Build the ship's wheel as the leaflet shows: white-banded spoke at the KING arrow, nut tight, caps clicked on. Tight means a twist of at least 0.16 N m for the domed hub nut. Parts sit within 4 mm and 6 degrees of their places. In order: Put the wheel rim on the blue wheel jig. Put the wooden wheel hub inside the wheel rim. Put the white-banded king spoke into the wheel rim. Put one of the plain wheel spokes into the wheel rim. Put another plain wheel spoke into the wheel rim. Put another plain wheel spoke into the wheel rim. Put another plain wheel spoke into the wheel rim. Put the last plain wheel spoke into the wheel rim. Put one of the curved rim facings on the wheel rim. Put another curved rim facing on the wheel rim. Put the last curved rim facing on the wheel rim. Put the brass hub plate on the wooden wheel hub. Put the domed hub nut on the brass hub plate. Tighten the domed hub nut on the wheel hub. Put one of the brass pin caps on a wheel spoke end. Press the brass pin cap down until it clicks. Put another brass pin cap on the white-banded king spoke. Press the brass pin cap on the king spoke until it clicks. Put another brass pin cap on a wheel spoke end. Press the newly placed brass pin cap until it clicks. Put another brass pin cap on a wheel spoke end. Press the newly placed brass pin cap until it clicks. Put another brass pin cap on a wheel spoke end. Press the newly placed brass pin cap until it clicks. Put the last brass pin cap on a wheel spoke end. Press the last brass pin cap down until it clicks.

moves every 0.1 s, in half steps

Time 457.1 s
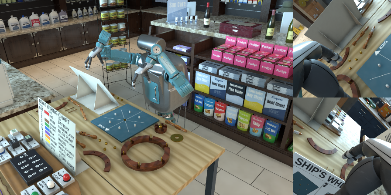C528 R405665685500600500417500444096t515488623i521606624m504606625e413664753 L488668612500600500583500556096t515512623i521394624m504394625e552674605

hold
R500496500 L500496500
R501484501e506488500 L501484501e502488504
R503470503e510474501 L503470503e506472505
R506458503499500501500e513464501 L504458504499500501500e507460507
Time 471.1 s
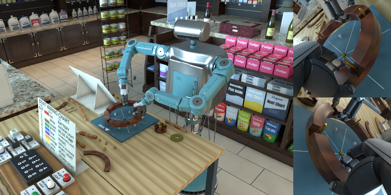C528 R456727661500600501501501400025t516530624i522569625m505569625e471651748 L483728614501600500587500451024t515472624i521433625m505433626e567684568

R498526504 L498526504
R500514500498500501500 L501512502
hold
hold
L500500500
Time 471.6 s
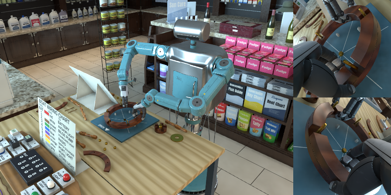C528 R456731662500600501500501400025t516530624i522569625m505569625e471652748 L483731615500600500587500450024t516472624i521433625m505433626e567686569

R499504498497500502500 L500504500498498504500
R499508498495500506500 L500508500496498508500
R500510500496500508500 L502510499497500510500
R502508499496500508500 L503510500497500510500
R502508499496500508500 L502510499496500508500
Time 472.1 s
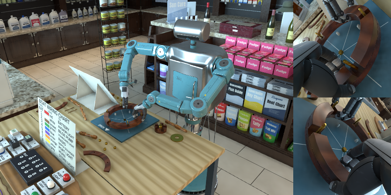C528 R456733661495600498501498400025t516530624i522569625m505569625e471653748 L483734615495600498587503451024t516472624i521433625m505433626e569688569

R500510500496500508500t507537483 L500510500497500507500
R500510500495500506500 L501510502499500508500
R500510500 L501512502
R500508500497500502500 L501510502
R500508500 L500508500
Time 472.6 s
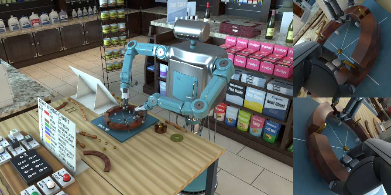C528 R456736661490599496501496400025t516530624i522569625m505569625e471653748 L483737615491600496587506451024t516472624i521433625m505433626e570690569

R502508499 L500510500
R502510499 L500510500
R499510498 L500510500
R499510498 L500510500e500498500
R500508500 L501510502
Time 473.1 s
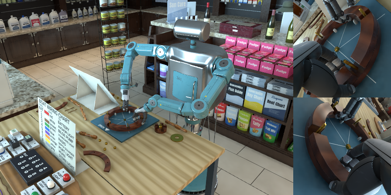C528 R456739661490599496501496400025t516530624i522569625m505569625e471656748 L482740614491600496587506451024t516472624i521433625m505433626e571690569

R500504500 L500506500
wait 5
L501500502
hold
hold
R500500500t505532487i498477492m500488496
Rt502514496i499490497m500495498 L500500500
R502498499t500499500i500501500m500501500
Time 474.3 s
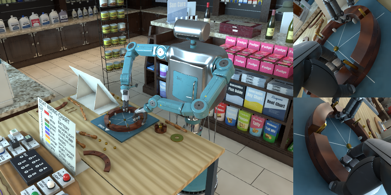C528 R456740661490599496501496400026t516529624i522569625m505570625e471656747 L483741615491600496587506451024t516472624i521433625m505433626e571690570

Rt500499500
Rt500499500i500502500m500502500
Rt501499500i500502500m500502500
Rt501496500i500504500m500504500
Rt500488500i500509500m500509500
Rt499489500i499507500m500507500
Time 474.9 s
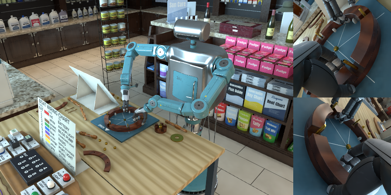C528 R456740661490599495501495400044t516519624i522577625m505578626e471656748 L483741615491600496587506451024t516472624i521433625m505433626e571690570

Rt499493500i499503500m499503500
Rt499498500
hold
Rm500499500
hold
R500496500
R500486500
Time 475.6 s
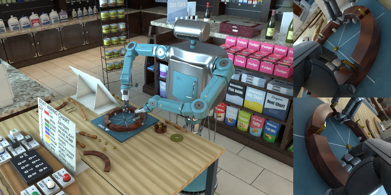C528 R456739661490599495501495400049t515515624i521578625m504578626e471656748 L483741615491600496587506451024t516472624i521433625m505433626e571690570

R500474500
R500464500
R500456500
R500460500
R500472500
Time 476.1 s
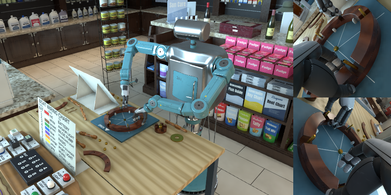C528 R456730661490599495501495400049t515515624i521578625m504578626e472649749 L483741615491600496587506451024t516472624i521433625m505433626e571690570

R500486500
hold
hold
R499480498t500499500i500502500m500502500 Lt505467487i499523492m500515494
R501460492t500493500i500507500m500507500 Lt502486496i499510497m500506498
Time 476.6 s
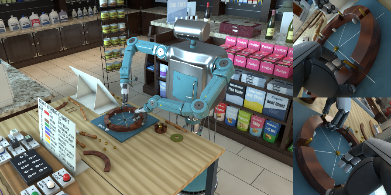C528 R456726661490599495501495400051t515514624i521579625m504579626e472647749 L483741615491600496587506451024t516472624i522433625m504433626e571690570

R511456460502502499500t500488500i500513500m500513500 Lt500501500i500499500m500499500
R520464429502506496500t500484500i500516500m500516500 L500494500
R524476406502508496500t500483500i500517500m500517500 L500478500t500501500i500499500m500499500
R525488398500510497500t500486499i500510500m500513500 L502454499t500501500i500498500m500498500
R527496394500510497500i500506499e474610408 L507428493t500504500i500496500m500496500
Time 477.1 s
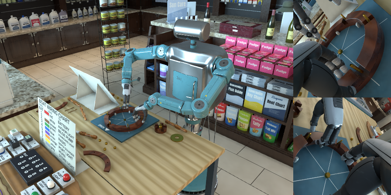C528 R461719643493600497496497400095t515492624i522602626m504601626e467665740 L483736615490599496587507451030t516475624i522430625m504430626e571689568

R530500395502508499500 L516412484t500510500i500490500m500491499
R535500398502508499500 L537424466
R544500404500510497500 L559446445500500497500i500496500
R560500415500510497500 L574472432
R576500428500508497500 L579490428500500497500
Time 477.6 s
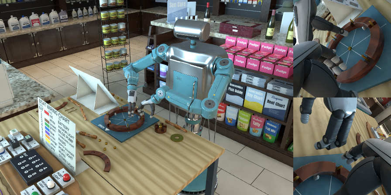C528 R472719617496600499487498401096t515490624i522604625m504604626e464686712 L494719604491599496587506451048t516485624i522422625m504421625e580682556

R590500447500508497500 L581500427502500496500
R599500463500510497500 L581502427
R605500471500510497500 L580502426e595478461
R605500474500508497500 L580502426502500496500e595474468
R603502475500508497500 L580502426
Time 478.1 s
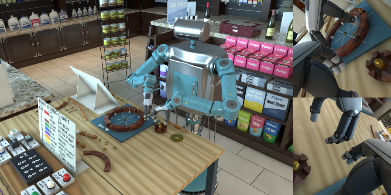C528 R500719606498600500478499402096t515490624i522604625m504604626e471697691 L517719583493600498587505451049t516485624i522422625m504421625e605678546

R600508475500508497500 L581500427500500497500
R585524481500506497500 L581500427499500496500
R563538485500504497500 L580500426
R531540492 L578500427502500496500
R510532497 L579502428502500496500
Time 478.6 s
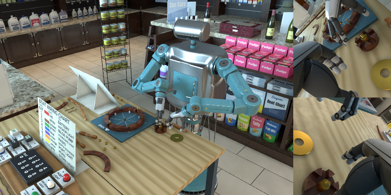C528 R517727602501600500474500404096t515490624i522604625m504604626e482704680 L539719563495600498587503451049t516485624i522422625m504421625e630671544

R501518502 L580500426
L580500426500500497500
R500500500 L580500426502500496500
L581502427
L578500427500500497500
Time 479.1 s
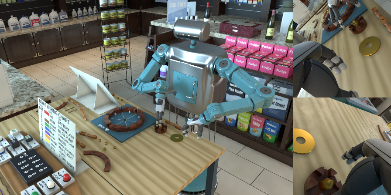C528 R517728602501600500474500403096t515490624i522604625m504604626e483705682 L560719544497600499587502451049t516485624i522422625m504421625e648663548

L578500430499500496500
L569500435
L559500445500500497500
L546500457
L532502472
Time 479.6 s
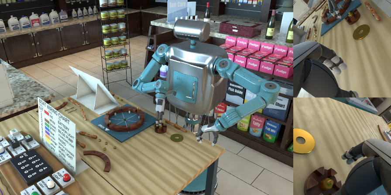C528 R517728602501600500474500403096t515490624i522604625m504604626e483705682 L576719529499600500587501451049t516485624i522422625m504421625e655658551

L517500486
hold
L499500498
hold
hold
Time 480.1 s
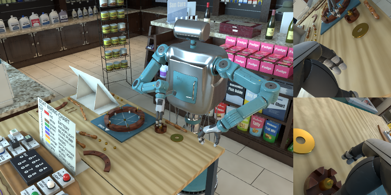C528 R517728602501600500474500403096t515490624i522604625m504604626e483705682 L577719528499600500587501451049t516485624i522422625m504421625e655657552

R500516500
R498532501e500504514
R498544501498500501500e501506519
R500548503
R501546502
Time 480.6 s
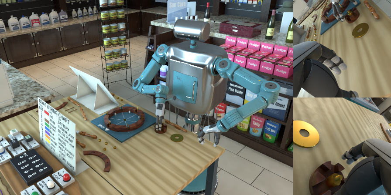C528 R517738602500600500474500403096t515490624i522604625m504604626e483707685 L577719528499600500587501451049t516485624i522422625m504421625e655657552

R500540500
R500532500
R498524501
R500514500
hold
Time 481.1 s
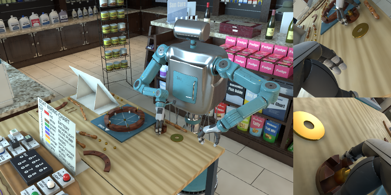C528 R517744602500600499474499403096t515490624i522604625m504604626e485708688 L577719528499600500587501451049t516485624i522422625m504421625e655657552

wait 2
Rt500507501i500496501m500496500
hold
Rt500506500i500499500m500496499
Rt500499500i500505499m500496500
Rm500495500
